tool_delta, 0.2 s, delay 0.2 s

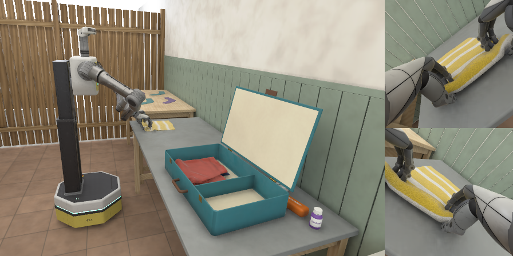R -368 663 2049, 16 98 13, 88 -20 44, 34, tips 14 24 134, 25 74 135, 7 74 135, -11 73 132. L -435 664 2208, 21 98 0, -95 21 -21, 30, tips 14 -25 134, 25 -71 136, 7 -72 135, -11 -72 131. Base. Camera 685, 1 30 95, 100 -5 0

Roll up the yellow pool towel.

R499506501506500500487t501507500i500492501m500491500r500490499 L499493501489500498486t501494500i499509499m500508500r500508500 B500500500
